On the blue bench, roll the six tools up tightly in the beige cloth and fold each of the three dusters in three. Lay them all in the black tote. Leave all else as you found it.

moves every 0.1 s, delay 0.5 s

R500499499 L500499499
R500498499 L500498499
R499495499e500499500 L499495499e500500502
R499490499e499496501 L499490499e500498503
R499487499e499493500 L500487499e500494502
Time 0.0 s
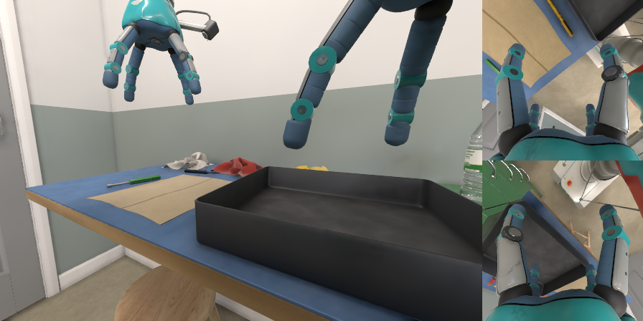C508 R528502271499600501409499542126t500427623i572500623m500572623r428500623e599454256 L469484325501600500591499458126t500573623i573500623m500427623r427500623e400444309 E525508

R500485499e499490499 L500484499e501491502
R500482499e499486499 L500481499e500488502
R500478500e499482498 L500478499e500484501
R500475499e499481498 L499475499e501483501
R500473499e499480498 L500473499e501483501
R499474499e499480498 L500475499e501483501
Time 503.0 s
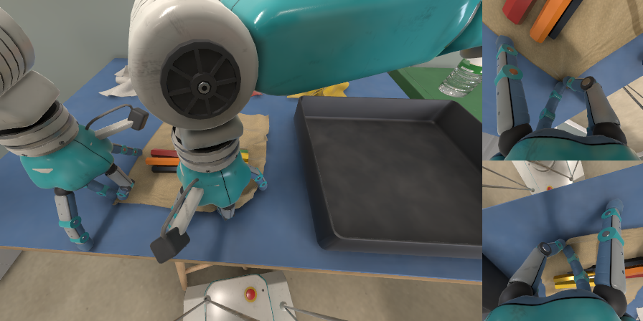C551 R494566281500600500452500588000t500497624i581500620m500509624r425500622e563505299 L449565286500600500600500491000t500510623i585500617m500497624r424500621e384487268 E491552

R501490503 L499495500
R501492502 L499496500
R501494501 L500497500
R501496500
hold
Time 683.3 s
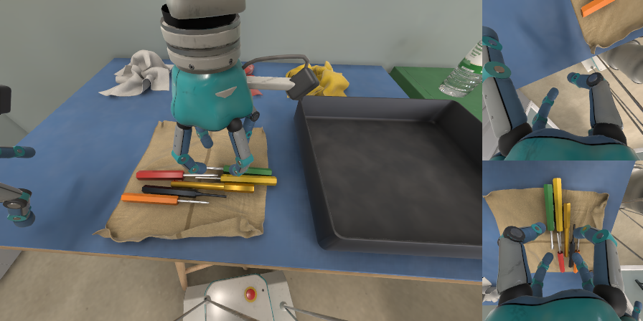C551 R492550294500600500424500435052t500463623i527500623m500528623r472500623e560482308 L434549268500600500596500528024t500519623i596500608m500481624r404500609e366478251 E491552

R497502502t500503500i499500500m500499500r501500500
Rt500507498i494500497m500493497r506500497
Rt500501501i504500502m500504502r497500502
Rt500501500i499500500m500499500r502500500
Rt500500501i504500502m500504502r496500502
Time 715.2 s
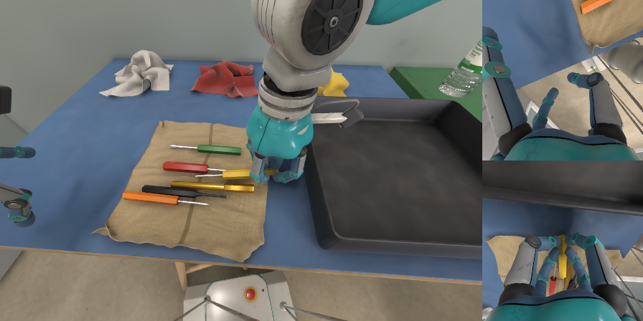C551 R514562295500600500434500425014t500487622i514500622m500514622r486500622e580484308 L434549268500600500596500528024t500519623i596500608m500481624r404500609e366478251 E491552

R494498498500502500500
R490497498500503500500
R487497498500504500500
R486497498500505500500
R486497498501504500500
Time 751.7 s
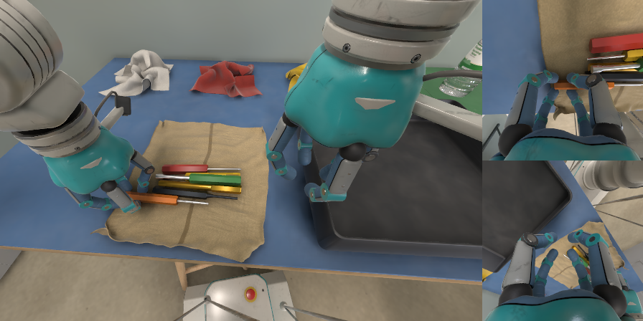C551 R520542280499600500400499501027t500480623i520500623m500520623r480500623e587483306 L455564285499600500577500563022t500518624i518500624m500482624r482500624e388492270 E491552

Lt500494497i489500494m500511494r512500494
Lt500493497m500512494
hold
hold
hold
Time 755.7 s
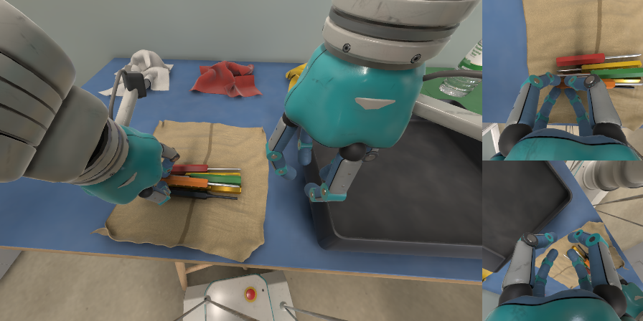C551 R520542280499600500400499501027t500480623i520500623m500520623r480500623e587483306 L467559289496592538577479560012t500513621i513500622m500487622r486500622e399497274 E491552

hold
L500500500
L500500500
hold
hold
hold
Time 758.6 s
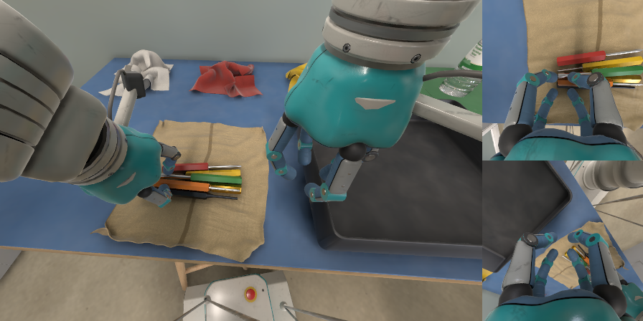C551 R520542280499600500400499501027t500480623i520500623m500520623r480500623e587483306 L467557289496592538577479560026t500520623i520500623m500480623r480500623e398496274 E491552

L477492489488510501500
L477493489488510501500
L479493490489510501500e482477491
L481493491490509501500e486480492
L484494493492507501500
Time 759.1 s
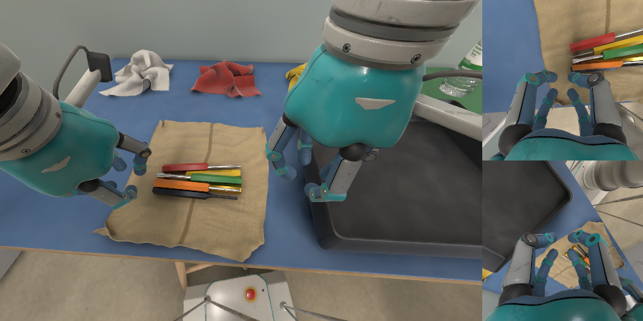C551 R520542280499600500400499501027t500480623i520500623m500520623r480500623e587483306 L457551284499597524585488551026t500520623i520500623m500480623r480500623e387486271 E491552

L488495494493506500500
L493496496496504500500
L497498498
hold
hold
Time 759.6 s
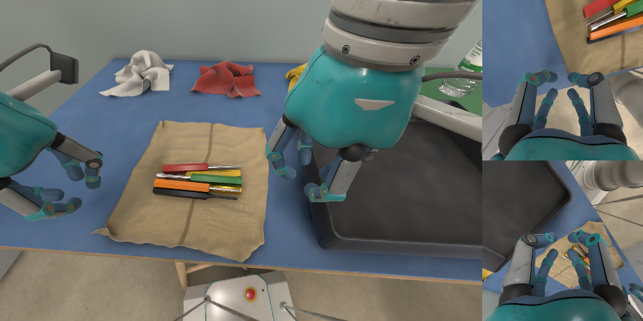C551 R520543280499600500400499501027t500480623i520500623m500520623r480500623e587484306 L446548278500600504593499536026t500520623i520500623m500480623r480500623e377476266 E491552

Lt500501500i501500500r499500501
Lt500508502i512500503m500492502r488500504
Lt500525505i538500504m500476505r469500505
Lt500539503i557500496m500459502r440500494
Lt500542498i556500488m500456498r438500485
Lt500530495i539500486m500468495r454500482
hold
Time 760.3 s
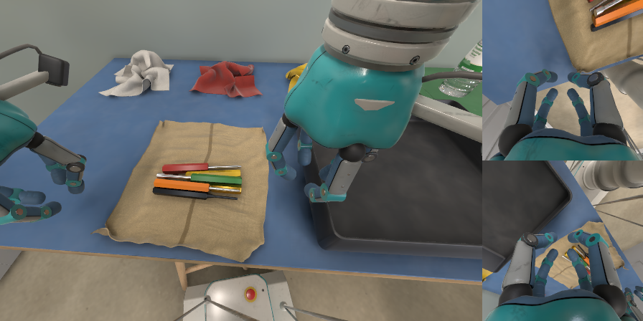C551 R520542280499600500400499501027t500480623i520500623m500520623r480500623e587484306 L444547277500600500594500533029t500522624i522500624m500479624r478500624e376474265 E491552

Li511500492r490500492
Li507500495r497500497
Ri501500500m500501500r499500501 Li503500497r497500497
Rt500492503i512500503m500508503r489500503 Li503500497r497500497
Rt500475505i537500504m500525505r466500505 Li504500496r498500498
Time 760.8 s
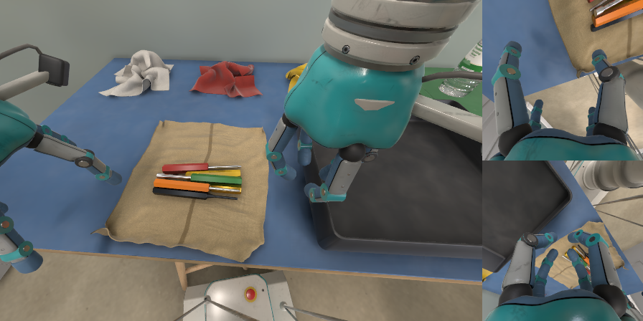C551 R520542280499600500400499501027t500480623i520500623m500520623r480500623e587484306 L444547277500600500594500533124t500569624i586500617m500432625r410500614e376474265 E491552

Rt500462503i557500496m500541503r446500498
Rt500459497i557500488m500544497r441500487
Rt500470495i539500486m500532495 Li501500499r498500498
Rr478500488 Lr496500496
Ri511500492r489500493
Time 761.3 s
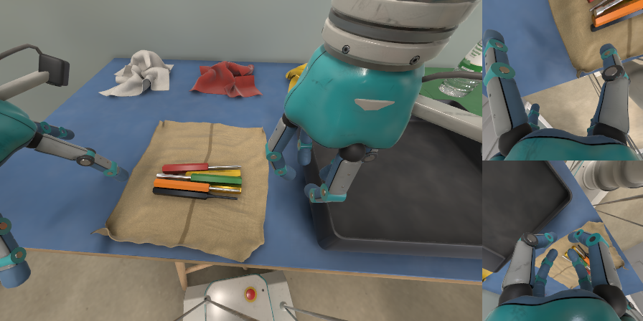C551 R520542280499600500400499501044t500471627i532500627m500528626r469500626e587484306 L444547277500600500594500533126t500573623i594500610m500428623r407500611e376474265 E491552

Rt500498499i508500493r491500494
Rt500504499i507500494m500497499r493500495 Lt500495500m500504500
R498500498500502500500t500512500m500488500 L501500499t500488500m500512500
R495502496500504500500t500512500 L501501498t500488500m500512500
R492503493500507500500t500510500m500489500 L502502497t500490500m500511500
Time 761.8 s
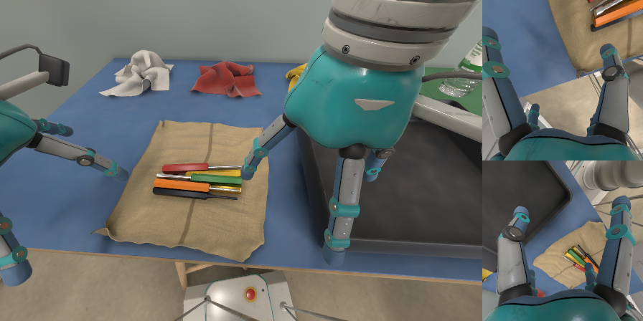C551 R520542280499600500400499501126t500428624i589500614m500572624r411500614e587484306 L444547277500600500594500533126t500573623i596500608m500428623r408500612e376474265 E491552

R490504491500509499500t500507499m500490499 L503503496t500493500m500511500
R490504491500510499500t500505500m500490500 L504503495t500495500m500511500
R489504491501510500500t500505500m500489500 L503503495t500495500m500511500
R489505491501509500500t500506500m500488500 L503503495t500494500m500511500
R490505491500510500500t500507500m500489500 L503503496499500500500t500493500m500511500
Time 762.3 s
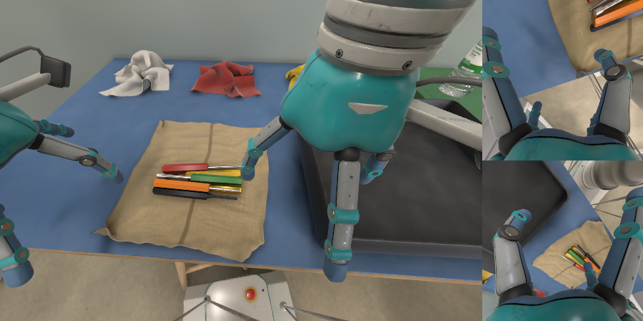C551 R518544278499600499400499507106t500440624i596500609m500560624r404500609e584486306 L445548277500600500594500533106t500560623i596500608m500440624r408500612e376475265 E491552

R490506491500510500500t500508500m500488500 L504503496t500492500m500511500
R490507491500510500500t500508500m500488500 L504503496t500492500m500512500
R492508491500510500500t500507500m500488500 L503503496t500492500m500513500
R493509491500510500500t500508500m500487500 L503503496t500491500m500513500
R493509492500511500500t500512500m500487500 L504503496t500488500m500513500
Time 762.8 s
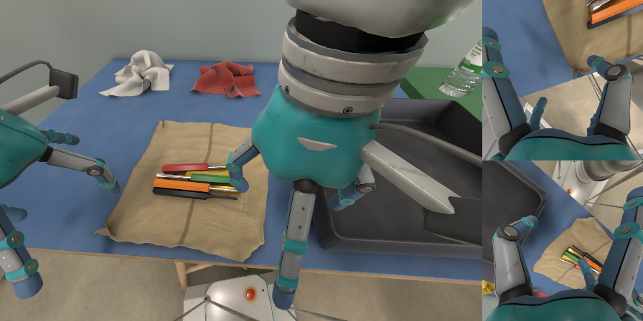C551 R512547273500600500403500526081t500450623i596500609m500544623r404500609e576491305 L446551275500600500594500533080t500550624i596500608m500456624r408500612e378478266 E491552

R493509493500511500500t500512500m500494500 L504503495t500487499m500507499
R494509493501509500500t500512500m500494500 L503503496t500487499m500507499
R494508493501508501500t500512500 L502502497t500487500
R496506495500507501500t500504498i499500501m500491497r501500501 L502502497t500497499i500500501m500508498r496500497
R497504496500505500500t500503500i501500500m500498500r500500499 Lt500498500m500501500r496500496
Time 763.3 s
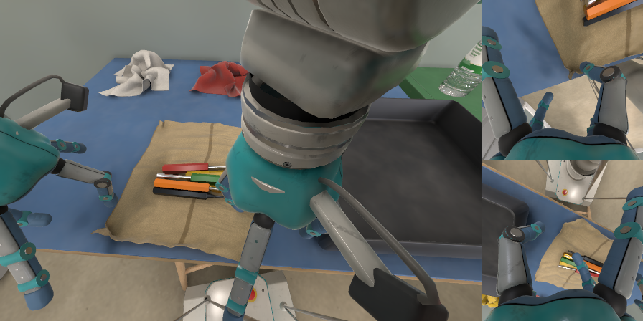C551 R508552269501600500409501542055t500460623i596500609m500529624r404500609e571498303 L448553273500600500594500533053t500539624i596500608m500472624r408500612e379481267 E491552

Rt500504499m500495498r501500500 L501500499t500497499m500504499
Rt500510497i496500503m500489495r503500502 Lt500489497i496500503m500511495r501500500
Rt500501500i499500500m500501500r499500499 L500499499t500499500i499500500m500501500r499500499
Rt500499501i502500498m500505502r499500500 Lt500495498i498500501m500507497r501500501
Ri502500498 L500499499t500503502i503500498m500492503r498500499
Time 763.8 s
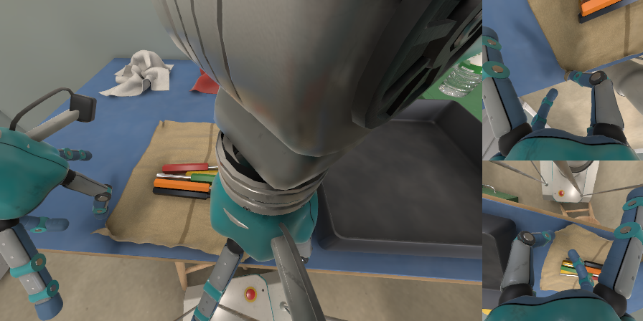C551 R505556267500600500417500556030t500476623i596500609m500519623r404500609e568503300 L450555272500600499594500533028t500523623i596500608m500482622r407500611e380483267 E491552

R500502499r499500499 L501502499500498500500i501500499
R499506498i502500498 L502506499500496500500i502500499
R499511498i504500496 L503510499500495500500
R499514498r497500497 L504513499500494500500
R499513498r497500497 L504513499500495500500
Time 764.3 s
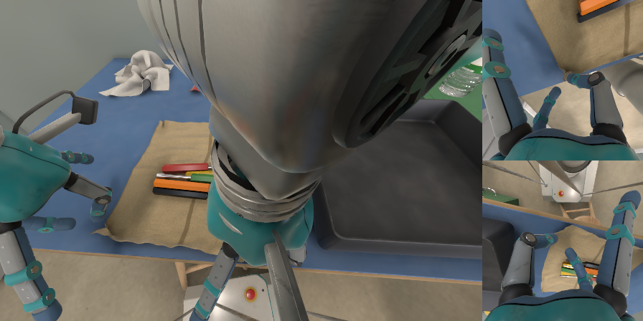C551 R505557266500600500418500557025t500480623i593500612m500518622r404500609e568503300 L450555272500600499594500533016t500517621i594500610m500488620r405500609e380483267 E491552

R499512498 L502511499500497500500
R499509499r497500497 L500508499
R500506500 L500506499
L501503499
hold
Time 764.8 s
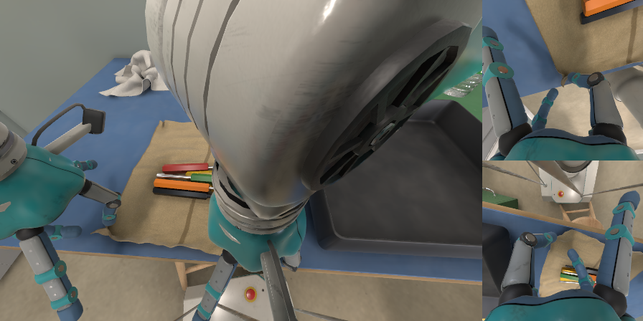C551 R505563266500600500418500557028t500479623i592500612m500520623r406500611e568506298 L451561271500600499591500541025t500520623i597500608m500480623r404500609e382488266 E491552

hold
hold
Rt500505500m500495500r497500498 Lt500495500m500504500
hold
Rt500505500 Lt500495500m500505500
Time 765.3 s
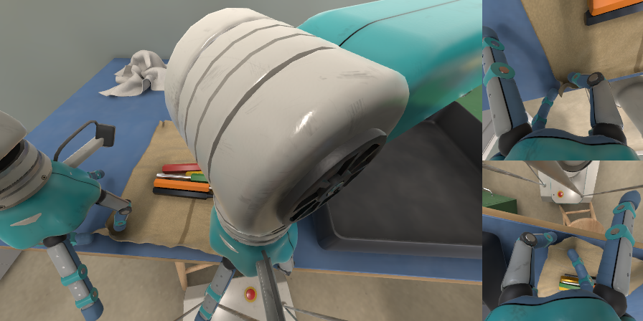C551 R504566266500600500418500557028t500479623i592500612m500520623r406500611e568508297 L452565271500600499591500542026t500520623i597500608m500480623r404500609e383491266 E491552

R500500499t500505500m500495500 Lt500495500m500505500
Rt500505500m500495500 Lt500495500m500505500
Rt500505500m500495500 Lt500495500m500505500
Rt500505500m500495500 Lt500495500m500505500
Rt500505500m500495500 Lt500495500m500505500
Rt500505500m500495500 Lt500495500m500505500
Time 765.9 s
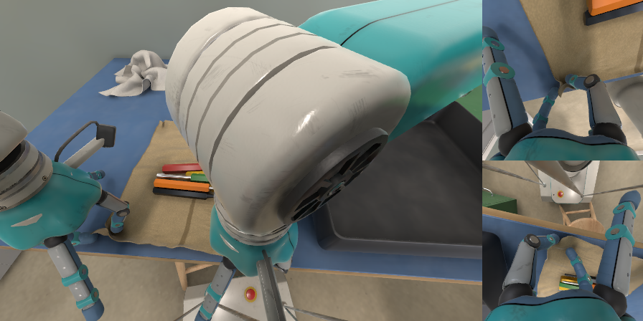C551 R504566266500600501418500557017t500485623i592500612m500515623r404500609e568508297 L452564271500600499591500542015t500514623i597500608m500485623r404500609e383490266 E491552

Rt500505500m500495500 Lt500495500m500506500
Rt500505500m500494500 Lt500494500m500506500
Rt500506499m500499499 Lt500493499m500509501
Rt500507499 Lm500510499
Rt500506497m500492497 Lt500491495m500512494
